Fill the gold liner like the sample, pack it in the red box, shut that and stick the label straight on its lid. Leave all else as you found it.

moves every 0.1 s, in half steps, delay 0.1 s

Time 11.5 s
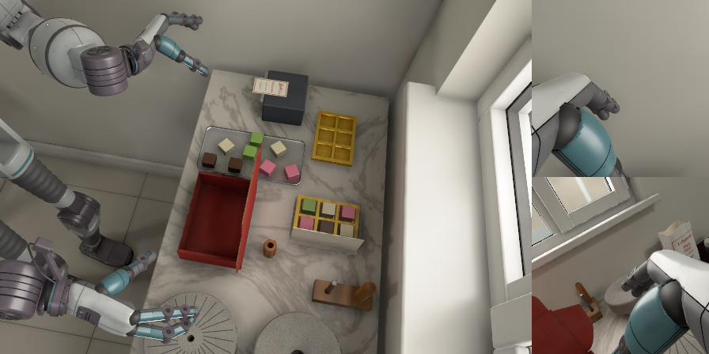C563 R466709296571550550563489423119t521486652i530630654m506630655e302724294 L470701437582554522518511402119t521513652i530370654m506370654e347714466

hold
Li499500500m500502500
Li497500500m500524498
Li494500500m500554482
Li493500499m502566454
Lm503547449
Lm502520464
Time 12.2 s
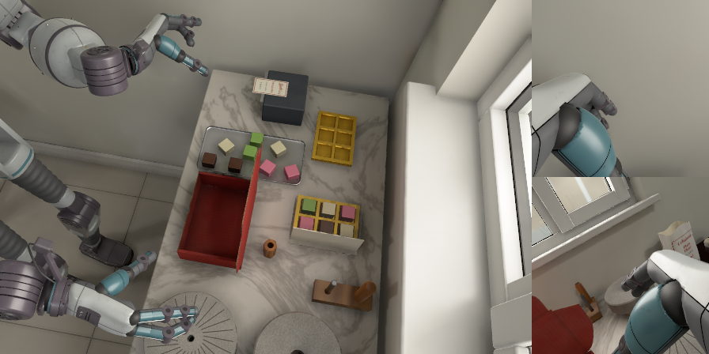C563 R466709296571550550563489423119t521486652i530630654m506630655e302724294 L470701437582554522518511402086t521514652i522374654m508441612e347714466

hold
Lm500502492
Li499501500m500500494
L504500496502500500500t500497501i499504500
L513500489504502502500t500493501i500507500e506512478
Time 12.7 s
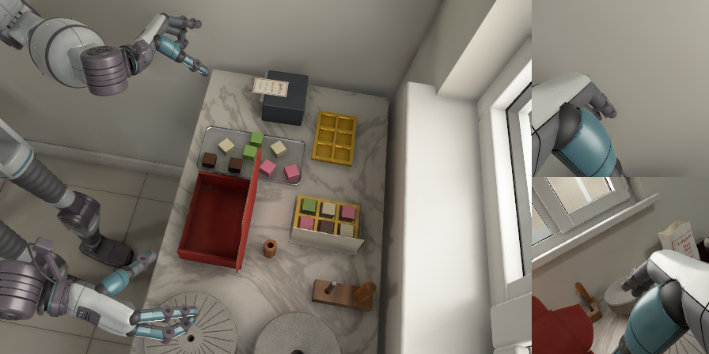C563 R466709296571550550563489423119t521486652i530630654m506630655e302724294 L470701437582554522518512402081t521513652i521379655m508445593e348714465

L530500474510506505500t500490501i500507499e512528449
L549500458514510507500t500489501i500507499e520540419
L567500441520512507500t500490500i500507499e541544411
L579496430523514508500t500490500i500508500e553540406
L586494424529516512500t500489500i500510500e575530429
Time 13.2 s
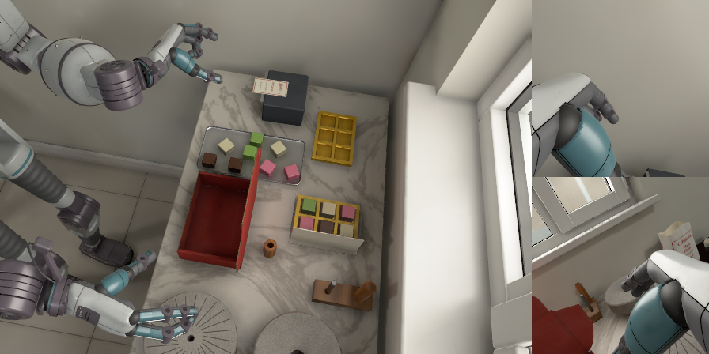C563 R466709295571550550563489423119t521486652i530630654m506630655e302725294 L484701425580556523509526404058t522497653i521391655m508445593e356723446

L590486424531516512500t500489500i500511500e595520457
L591480429535516513500t500490500i500511500e610510478
L593476431535516515500t500490500i501511500e612504480
L593470433537516517500t500490500i500505500e614498482
L595466437539516521500t500491500i500505500e616492482
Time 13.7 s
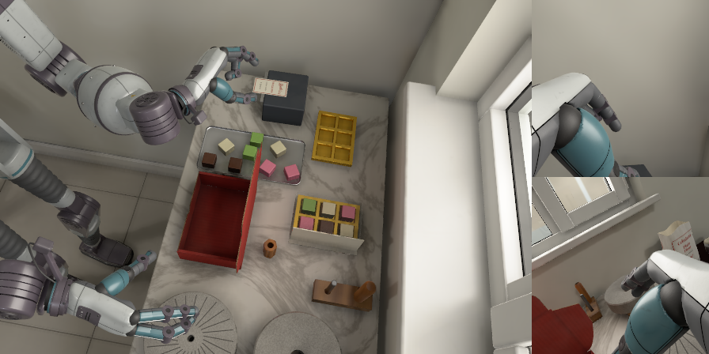C563 R466709296571550550562489423119t521486652i530630654m506630655e302724294 L507695407576557531492555417034t522481654i522407655m508445593e383726437

L594464443540516527500t500499499i500505499e614486482
L596460449538518531500t501488498i502518497m500500497e612480482
L592462453536518535500t500499500i500501500m500501500e604474482
L583468458531520538500t500499500i500499500m500500501e598472479
L577466462525522542500t499502501i499492502e592470479
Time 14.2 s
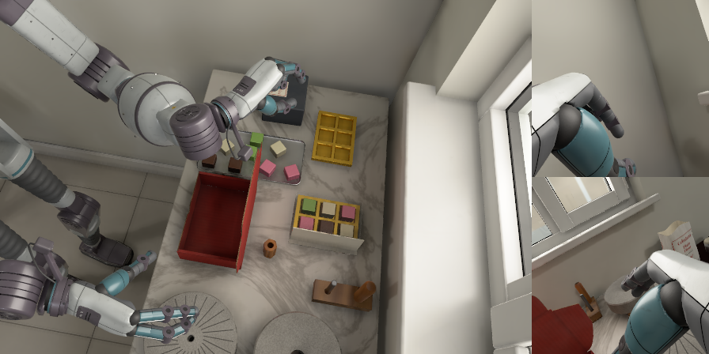C563 R466709296571550550562489423119t521486652i530630654m506630655e302724294 L530686394564565542464573442024t522474653i523414654m508446592e412721431

L571470463519524545500e586468474
L565468463511526545500e582466470
L557470460503528546500e577464466
L547474459495530546500e569466463
L541470461487532541500e565464461
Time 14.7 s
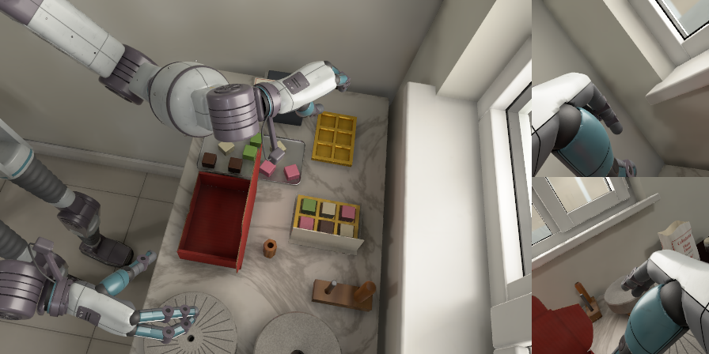C563 R466709295571550550563489423119t521486652i530630654m506630655e302724294 L545680384543583537427555460026t521474653i522410655m508445593e433712422

L533474462479532539500e555468460
L527474464473532536500e549470458
L519478465467530534500e541472457
L512486471464528531500
L508494477460526529500
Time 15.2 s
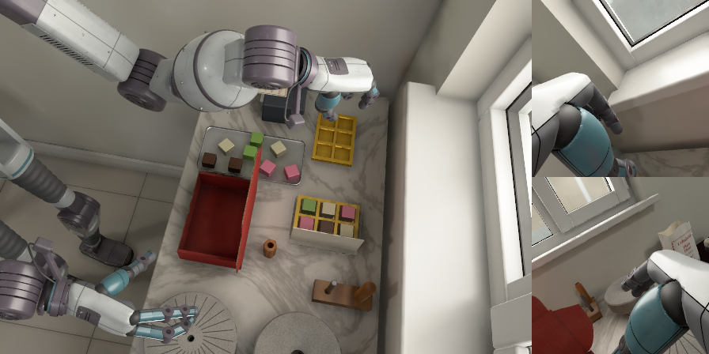C563 R466709295571550550563489423119t521486652i530630654m506630655e302724294 L550675374520598508406521474026t521474653i522410655m508445593e444704411

L503502482460524529500e519484483
L497518488460524529500e512490497
L494530494460524527500e507496521
L488550501462528527500e492508529
L481566511466532526500e480516529
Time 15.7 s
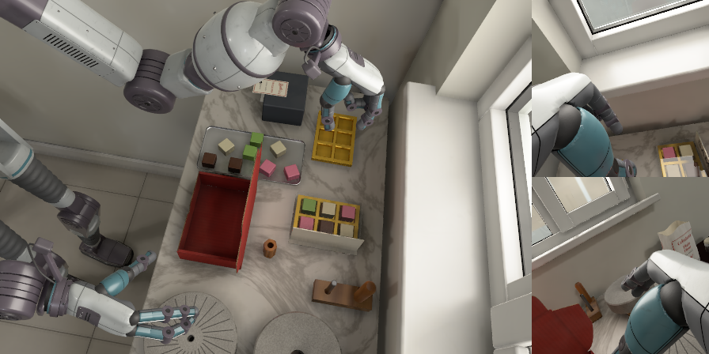C563 R466709295570550550563489423119t521486652i530630654m506630655e302724294 L548681369492596473401490495026t521474653i522410655m508445593e447703412

L474582524472538520500e466526528
L467596534481542513500e455532537
L465600546488544503500
L466596554494546494500
L463592561499548488500
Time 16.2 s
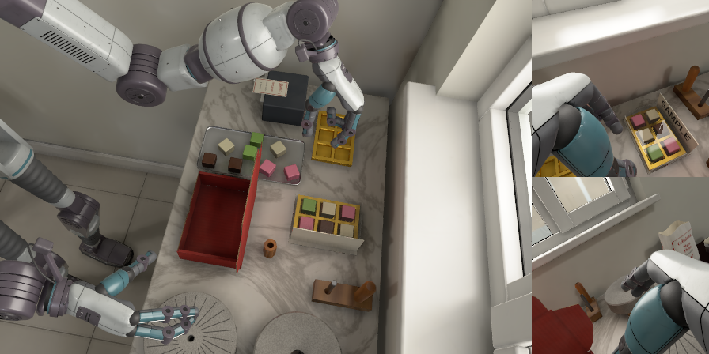C563 R466709295570550550563489423119t521486652i530630654m506630655e302724294 L540704377472590467407484534026t521474653i522410655m508445593e436710422

L461588563503548484500
L459584565503548480500
L459580563504548478500
L459572561503544480500e450512556
L462562555503540480500e454508547
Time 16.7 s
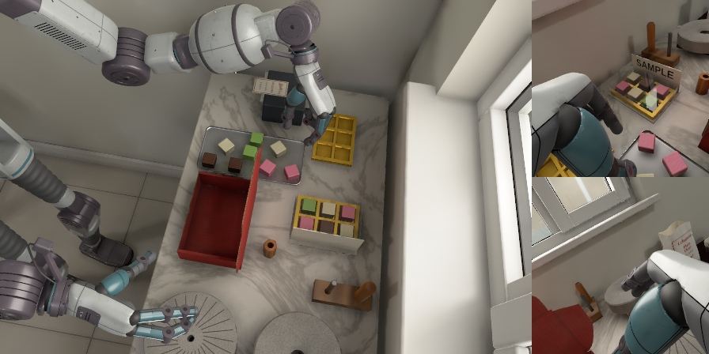C563 R466709296570550550563489423119t521486652i530630654m506630655e302724294 L530725394477595481428496569026t521474653i522410655m508445593e423714440

L469548542503532484500
L480532527503522490500
L489518513502512496500
L496508506
hold
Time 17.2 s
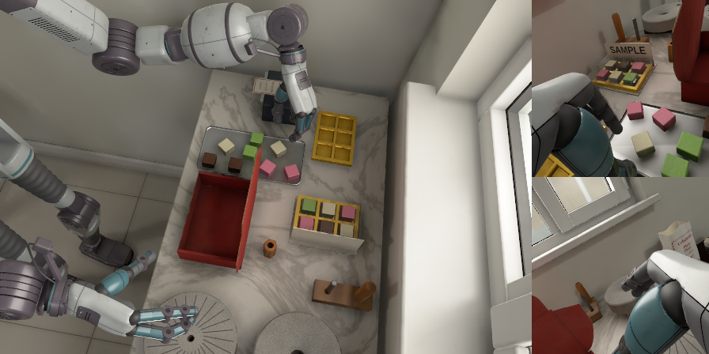C563 R466709295570550550563489423119t521486652i530630654m506630655e302724294 L525733401482597487441500581026t521474653i522410655m508445593e417714446

hold
L497506492
L493512483500502500500
L488524471500504500500
L485528465500506500500
L486534473
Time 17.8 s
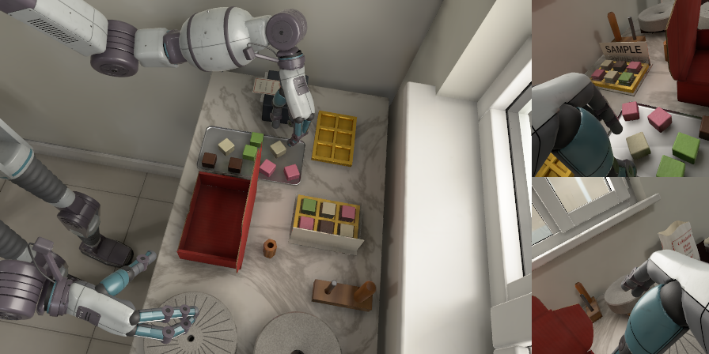C563 R466709296571550550563489423119t521486652i530630654m506630655e302724294 L523736397482597487443500582026t521474653i522410655m508445593e415716444

L491532485
L494530494
L494524496
L496514498
hold
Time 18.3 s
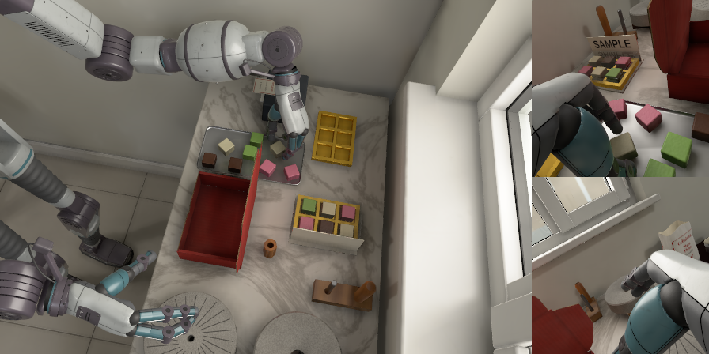C563 R466709296570550550563489423119t521486652i530630654m506630655e302724294 L521743394481597487444500583026t521474653i522410655m508445593e413717443

hold
Lt500496500i500504500
Lt500493500i500507500
Li500507500
Lt500495500i501507500
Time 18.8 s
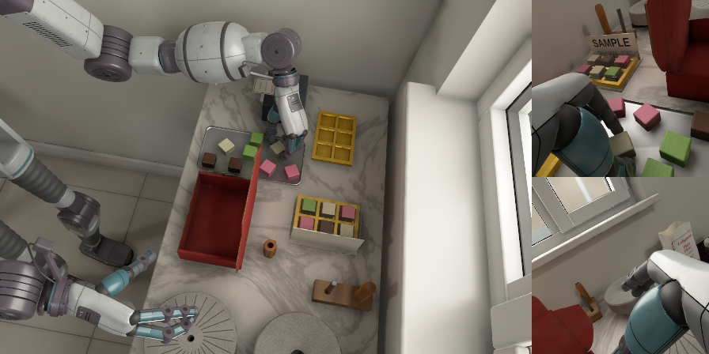C563 R466709296571550550563489423119t521486652i530630654m506630655e302724294 L521744393481597487444500583017t521468653i522416655m508445593e413717443

Lt500496500i501507500
Lt500499499i500504499
Lt501495499i501506498m500500498
Lt501491498i501509497m500501496
Lt501489498i501509498
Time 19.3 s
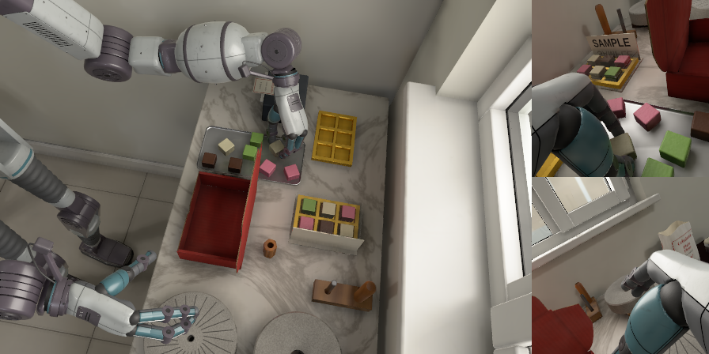C563 R466709296570550550563489423119t521486652i530630654m506630655e302724294 L521744394481597487444500583015t521468653i523420655m508445591e413717443

L500490500i501509498m500500496
L502476500m500500496
L510458503500496500500m500500496e514496495
L523450508500488500500m500500496
L553464514500472500500
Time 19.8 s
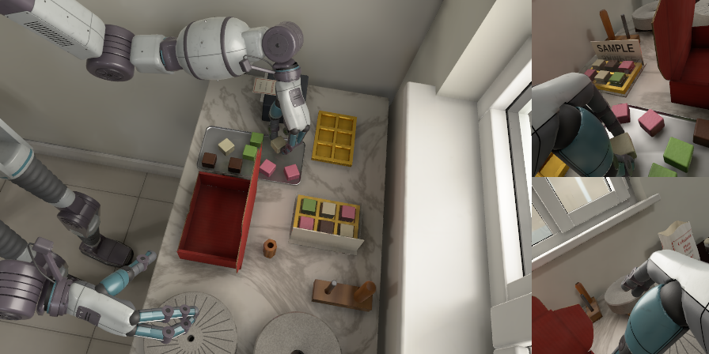C563 R466709296571550550563489423119t521486652i530630654m506630655e302724294 L523736394482597487441500581014t521467653i523419655m508446585e415716442

L581484520500458500500m500500496
L596498525500450500500
L600502527500448500500m500500496
L602502528502446500500e539492459
L598502525502446498500m500499498e539490455
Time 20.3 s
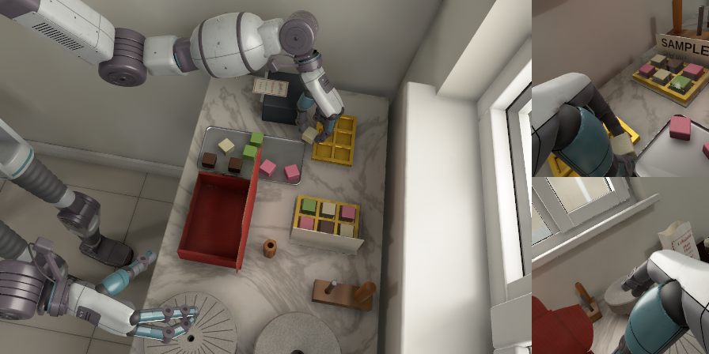C563 R466709296571550550563489423119t521486652i530630654m506630655e302724294 L547734400488597480413499550014t521467653i523419655m509446580e425714435

L591502521502450498500
L579500520502458496500
L557502514502470498500
L535502509502480498500
L518500503
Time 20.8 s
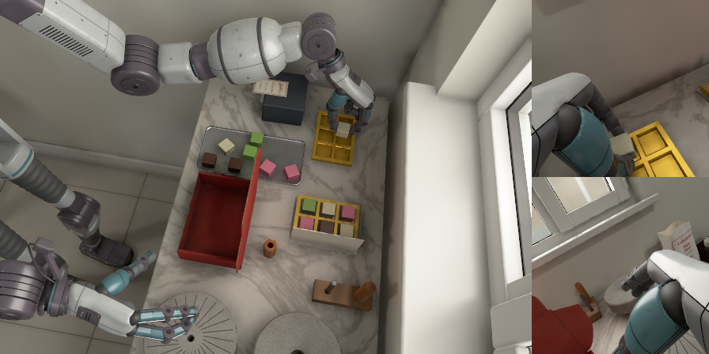C563 R466709296570550550563489423119t521486652i530630654m506630655e302724294 L565734404495597477402499519014t521467653i523419655m508445579e434710428

L504502500502496498500
hold
hold
L502510500
L502520498
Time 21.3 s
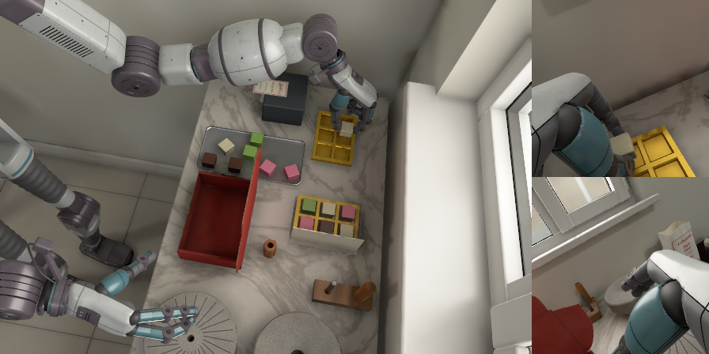C563 R466709295571550550563489423119t521486652i530630654m506630655e302724294 L566735404496597478402500518014t521467653i523419655m508445579e433711427

L502528496
L502530496
L502526498
L500522500
L500512500
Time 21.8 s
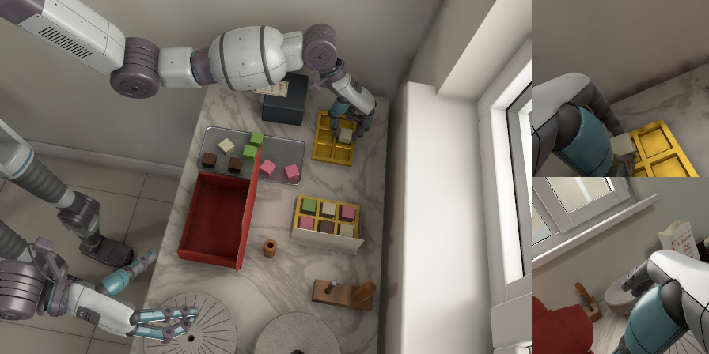C563 R466709295570550550563489423119t521486652i530630654m506630655e302724294 L566742404496597478402500518014t521467653i523419655m509445579e432711427

L500504500
hold
hold
Lt501492498i501507498
Lt500497500i500502500
Lt500501500i500499500
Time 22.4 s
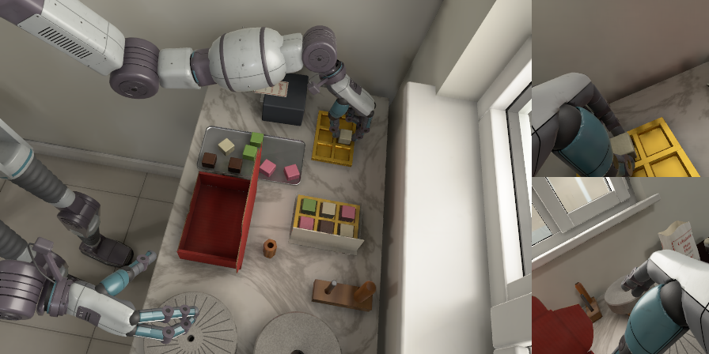C563 R466709295571550550563489423119t521486652i530630654m506630655e302724294 L566742404496597478402500518015t521467653i523419655m508445579e432711427

hold
Lt500501500
Lt500501500i500499500
Lt500503500i499497500
Lt500505500i499494500m500501504
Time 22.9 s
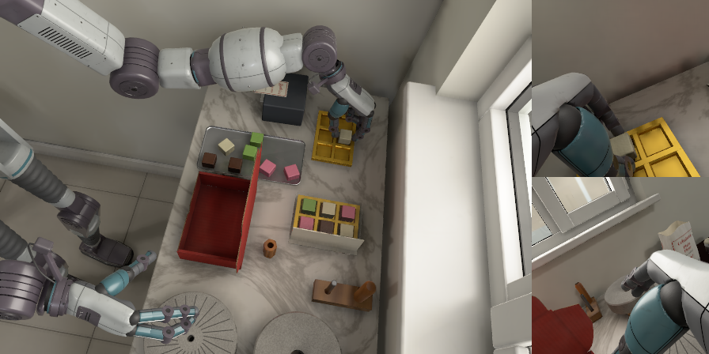C563 R466709295571550550563489423119t521486652i530630654m506630655e302724294 L566742404496597478402500518018t521469654i523416655m508445579e432711427

Lt500503500i499496500m500501508
L500502500t501500500m500502509
Lt500499500m500500508
Lm500499506
L500498500m500500503
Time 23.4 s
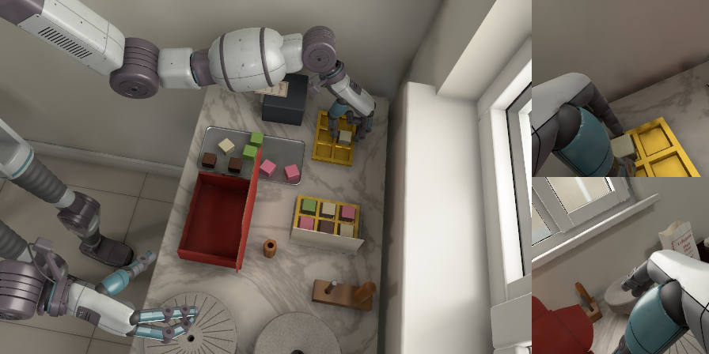C563 R466709295570550550563489423119t521486652i530630654m506630655e302724294 L566742404496597478402500518022t521472654i522412655m509446590e432711427

L500488500m500499503
L498476500
L484462497498500500500
L464458495
L431470489494500502500e448530496
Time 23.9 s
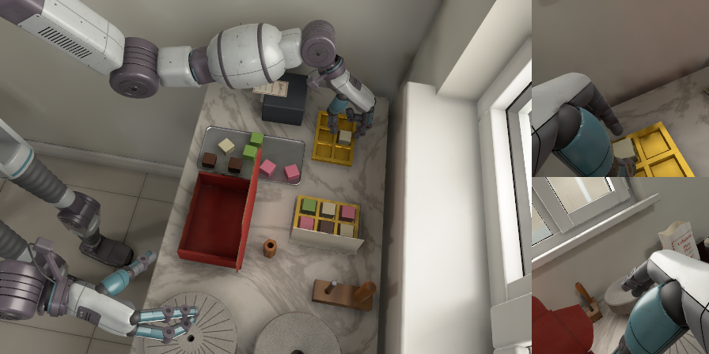C563 R466709295570550550563489423119t521486652i530630654m506630655e302724294 L563736403496597477402500518022t521472654i522412655m509445593e430712428

L403486485492500501500
L385500482490500503500
L385498482490498503500
L385500481490498503500e400532517
L385502481492500503500e397526539
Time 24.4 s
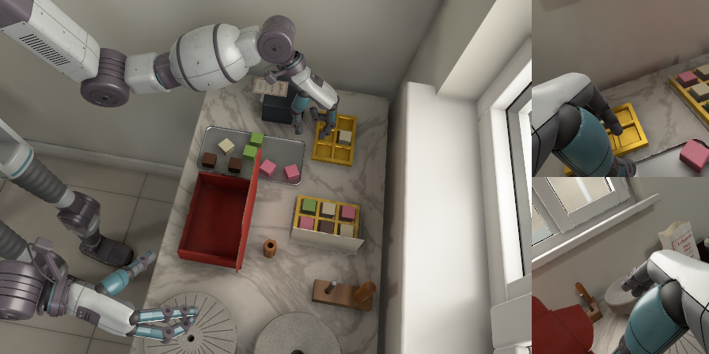C563 R466709295570550550563489423119t521486652i530630654m506630655e302724294 L536733399496595470401501516022t521472654i522412655m509445593e407723428

L383500481492500503500e398516557
L383500481490500503500e396510556
L383500481488500503500e395508542
L385502479490500503500e396500552
L395502480492500503500e404496545
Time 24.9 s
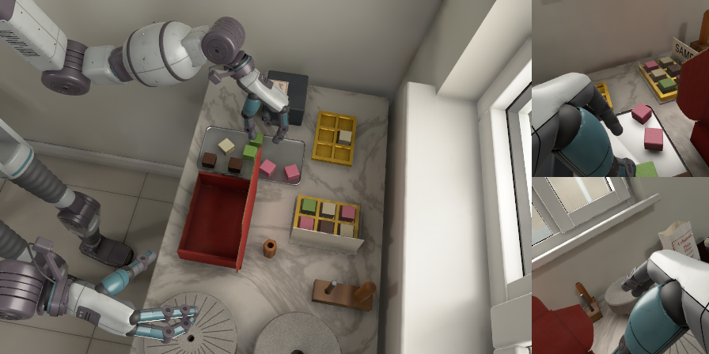C563 R465710296570550550563489423119t521486652i530630654m506630655e302725294 L506733393495593463401501515022t521472654i522412655m509445593e379726440

L413498486492500503500
L437502489
L460502493496500502500
L482502497
hold
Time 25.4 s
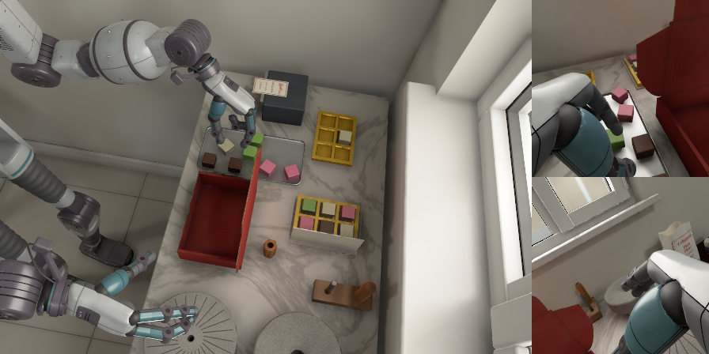C563 R466709295570550550563489423119t521486652i530630654m506630655e302725294 L491733391494591459401500515022t521472654i522412655m509445593e365725443

hold
L505506490498502500500e507496511
L508510479498504500500t500502500i500498500e512494521
L510520467500506500500e520492526
L513528461500506500500e521498510
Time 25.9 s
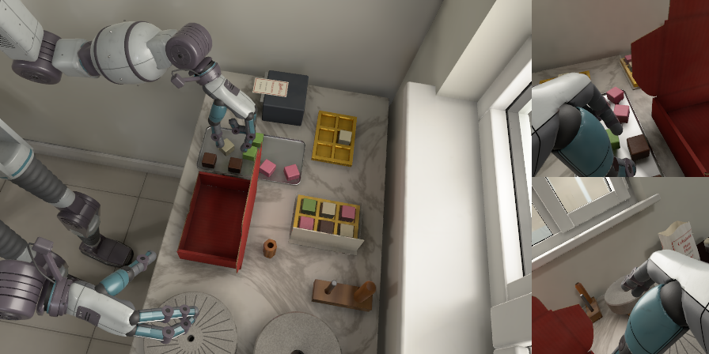C563 R466709296571550550563489423119t521486652i530630654m506630655e302724294 L492735387493591458402500517024t521473654i522411655m509445593e367724446

L509532465e510502495
L504532474e499504488
L499528486500500500500e493502489
L499522492
L498514496
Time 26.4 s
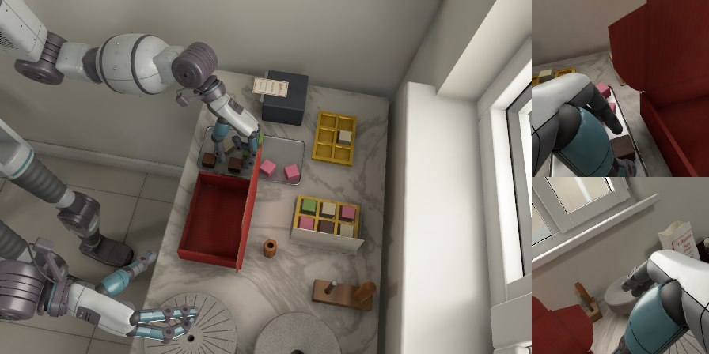C563 R466709295571550550563489423119t521486652i530630654m506630655e302724294 L493742381492591458402500519025t521473654i522410655m509445593e368725445

hold
hold
hold
Lt500495500i500506500
Lt501493500i501507500
Li501508500
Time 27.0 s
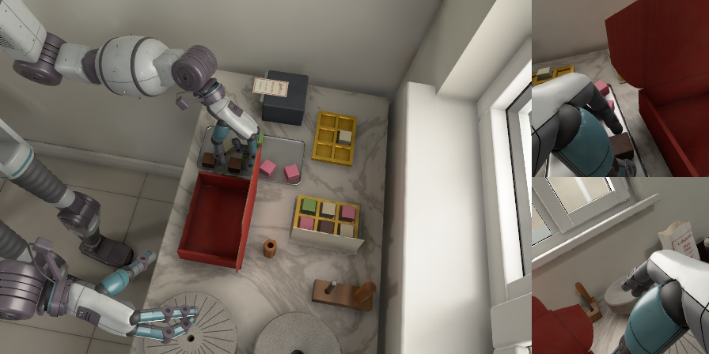C563 R466709295571550550563489423119t521486652i530630654m506630655e302724294 L493743381492591459402500519021t521471654i522413655m509445593e367725444

Lt500495500i501508500
Lt500500499i500503499
Lt500496499i500505499m500500499
Lt501492498i501507498m500501496
Lt501489498i502509498
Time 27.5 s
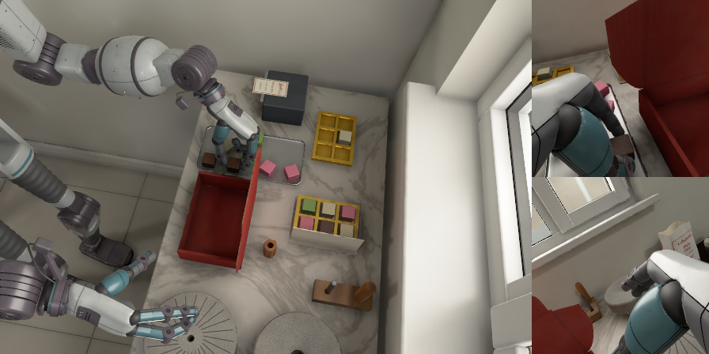C563 R466709295570550550563489423119t521486652i530630654m506630655e302724294 L493743381492591459402500519016t521468653i523419655m509445593e367725444

L500494500m500500496
L500486500t500489498i501510498m500500496
L504470502t501490498i501510497m500500496
L510452505m500500496
L529452512
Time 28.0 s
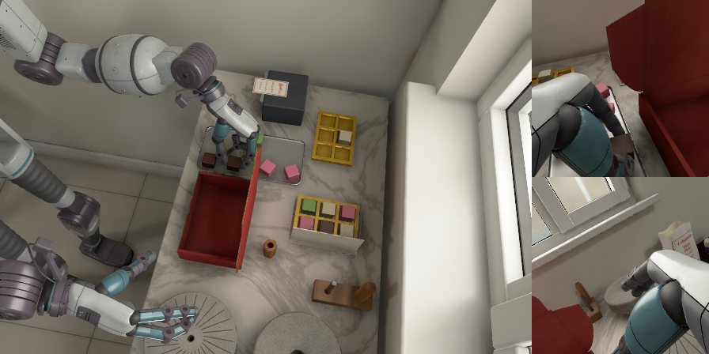C563 R466709295571550550563489423119t521486652i530630654m506630655e302724294 L493739381492591458402500519014t521467653i523419655m509446586e370724445

L560470525m500500496
L586490536
L599496541m500500496
L599500543e584486506
L599498541m500499498e582484502
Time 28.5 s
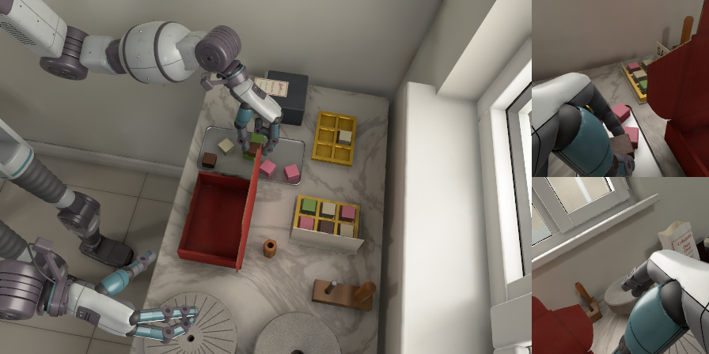C563 R466709296571550550563489423119t521486652i530630654m506630655e302724294 L512734389491591459402499519014t521467653i523419655m509446580e390722449

L597498541e582482504
L597498541e582478506
L597500543e580474504
L599496541
L591500539500500498500
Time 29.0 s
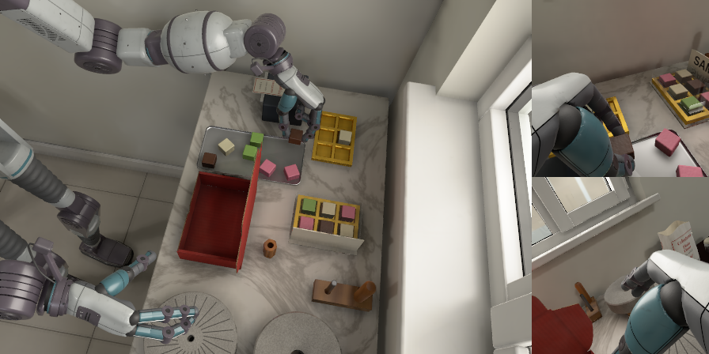C563 R466709295571550550563489423119t521486652i530630654m506630655e302724294 L537733400491591459402499520014t521467653i523419655m509445579e412715450

L578502532
L558500524
L537498517
L519500509
hold
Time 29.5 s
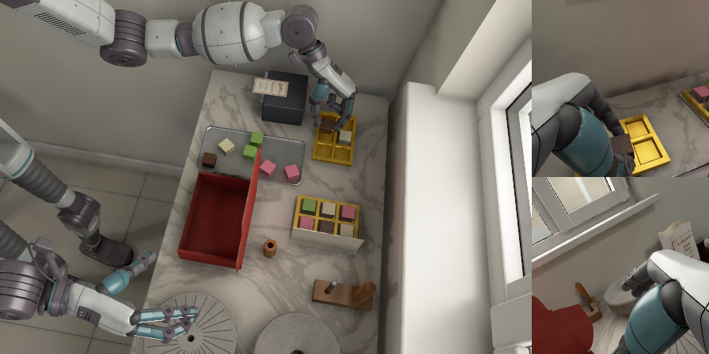C563 R466709296570550550563489423119t521486652i530630654m506630655e302724294 L553734406491591458402500520014t521467653i523419655m509445579e423710450

hold
hold
L500510500500496500500
L500522500500492500500
L498534500500490500500
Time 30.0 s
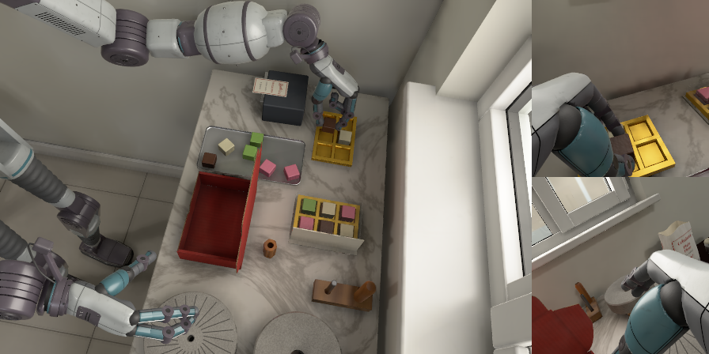C563 R466709296571550550563489423119t521486652i530630654m506630655e302724294 L554735407492591458402500518014t521467653i523419655m509445579e422711449

L500536500500492500500
L500532500500494500500
L500524500
L500514500
hold
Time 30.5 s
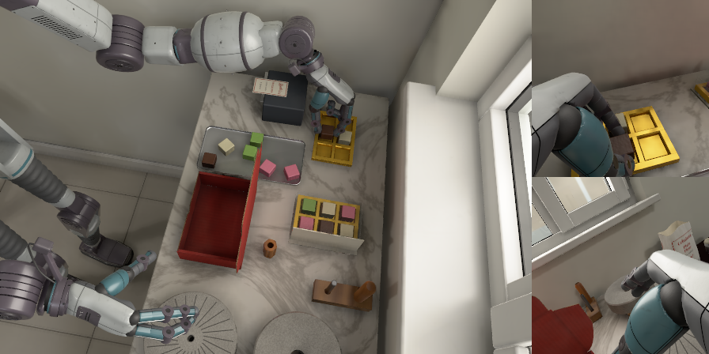C563 R466709295570550550563489423119t521486652i530630654m506630655e302724294 L554742407494591458401500513014t521467653i523419655m509445579e420713447

hold
hold
L498500500t501495499i500505499
L496500500t499500500i500501500
L494500500t500501500i500499500
L494498502
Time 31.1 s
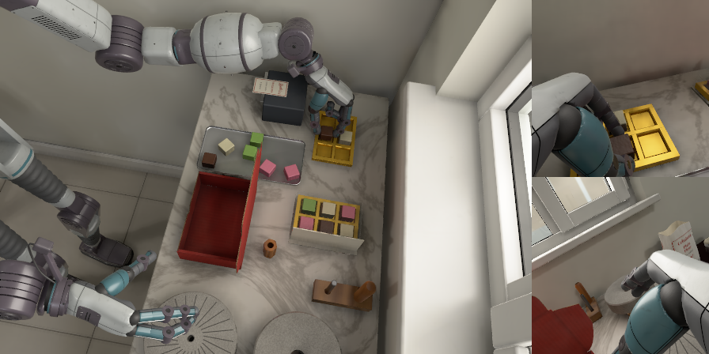C563 R466709296570550550563489423119t521486652i530630654m506630655e302724294 L553743406494591458401500513016t521468653i523418655m509445579e419713447

L498490502t500501500i500499500
L498478500500502500500i500499500
L486464493498506500500t501505500i500496500
L467458486496512502500t501504500m500500501
L438472473492522503500t500502500i499497500m500501506
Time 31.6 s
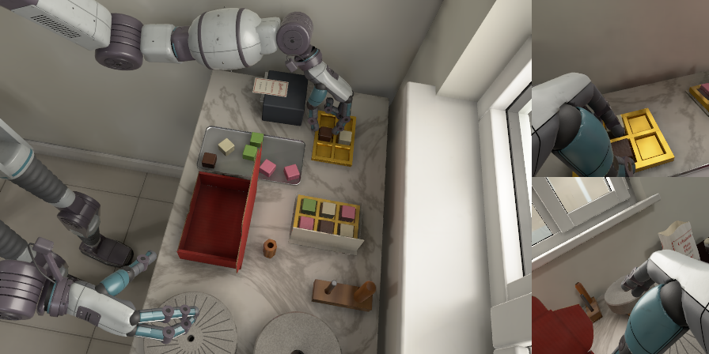C563 R466709295570550550563489423119t521486652i530630654m506630655e302724294 L550736405493590457401500517022t522472653i523414655m509445579e418713449

L415488462488532505500m500500507e463512513
L399500454485536507500m500500507e457516509
L399502452485538507500m500500508
L409502457486536505500
L423502462488530505500m500501504
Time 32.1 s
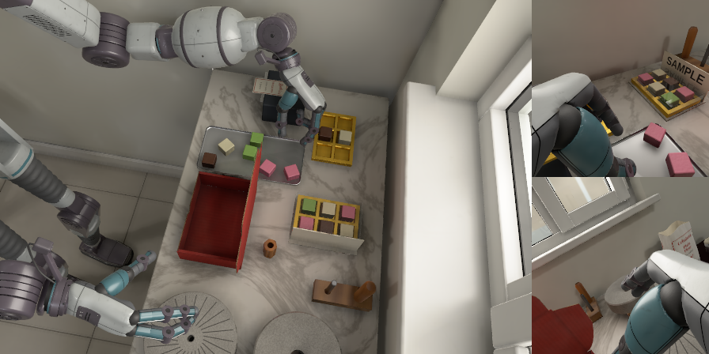C563 R466709295571550550563489423119t521486652i530630654m506630655e302724294 L526735394476585453411500545022t521472653i522413655m509446591e408716453

L444502474490522505500m500500502
L465500483494514504500
L484500493
L494500498498502502500
hold
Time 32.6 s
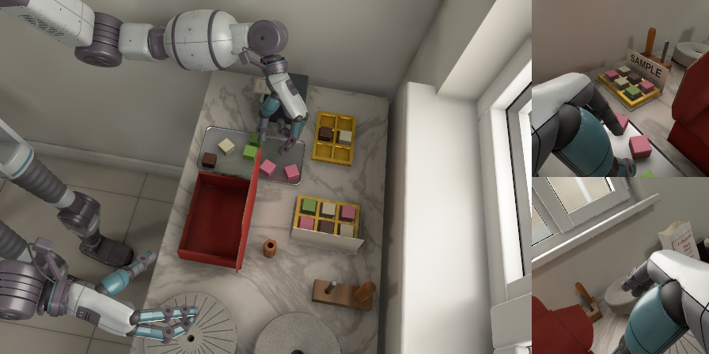C563 R466709295571550550563489423119t521486652i530630654m506630655e302724294 L517735390469582452416500554022t521472653i522413655m509446593e405716453

hold
L501504490500502500500i500499500
L500510478500504500500t500502500i500497500
L499516464500508500500
L497522456500508500500
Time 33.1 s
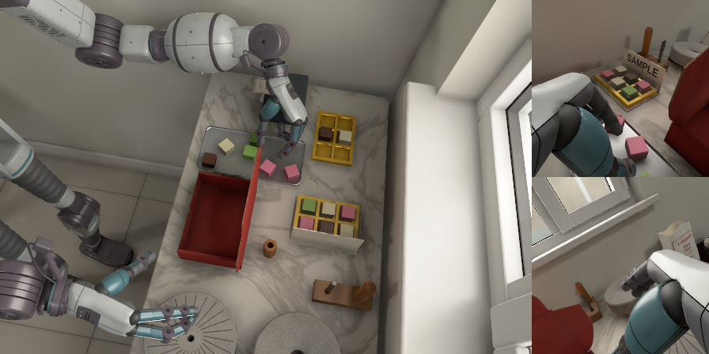C563 R466709296571550550563489423119t521486652i530630654m506630655e302724294 L516737386467582453418500557024t521473653i522411655m509446593e406717452

L495526462500506500500
L492528473
L491526485
L493522489
L496514496
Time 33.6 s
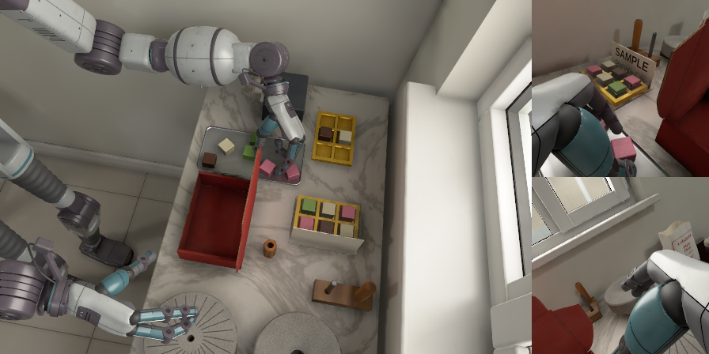C563 R466709296570550550563489423119t521486652i530630654m506630655e302724294 L515743380466582454419500559025t521474653i522410655m509446593e405718448

hold
hold
hold
Lt500495500i500505500
Lt500494500i500506500
Lt500494500i500507500
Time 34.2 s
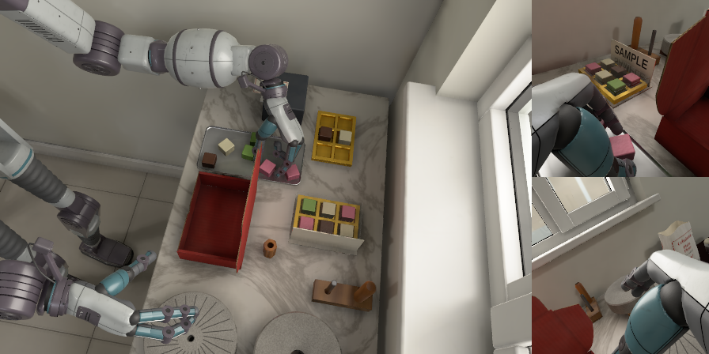C563 R466709296571550550563489423119t521486652i530630654m506630655e302724294 L515744380466582454419500559020t521470653i522414655m509446593e405718448

Lt500495500i501507500
Lt500495500i501507500
Lt500499499i500503499
Lt501496498i501506498m500500499
Lt501492498i501509498m500501496
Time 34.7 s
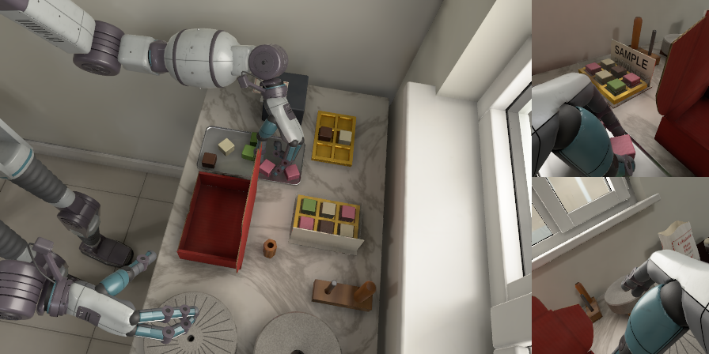C563 R466709296570550550563489423119t521486652i530630654m506630655e302724294 L515744380466582454419500559015t521468653i523419655m509446593e405718448

L500494500t501490498i501509498
L500482500t501490498m500500496
L506466500t501490498i502509498m500500496
L516450505500496500500m500500496e518494497
L541454513500490500500m500500496
